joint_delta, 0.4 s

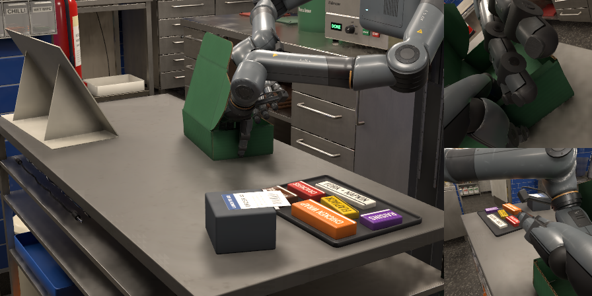R joints 51 46 -71 108 99 -31 5, 442 82 934, -46 45 -76, 59 80 12, 28, tips 58 103 74, 33 142 97, 6 153 101, -22 145 97. L joints 36 35 -39 83 79 -71 -58, 574 114 859, 1 2 -100, -2 100 2, 5, tips 17 -37 123, 25 -58 124, 6 -59 123, -14 -59 120. Torso joints 727. Base. Camera 1140 1725 1404, -29 -91 -30, -95 31 -1

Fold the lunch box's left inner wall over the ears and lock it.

R490489499484502501482499t500500500i500500500m500500500r500500500 L501498499493501501496495t500492498i499509497m500501500r500501500 B500500500
